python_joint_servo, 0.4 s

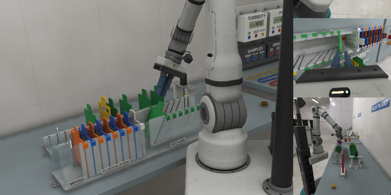R joints 68 0 134 31 60 -38, 262 -240 1004, 36 30 -88, 67 57 47, 14. Torso joints 461. Base. Camera 138 931 1422, 14 -93 -35, -99 -13 -7
arm.servo_j([1.194, 0.004, 2.337, 0.547, 1.041, -0.667])
arm.gripper.move(0.014)
torso.move(0.461)
base.move(0.000, 0.000, 0.000)

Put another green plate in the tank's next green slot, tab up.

arm.servo_j([0.899, 0.083, 2.186, 0.422, 0.934, -0.297])
arm.gripper.move(0.017)
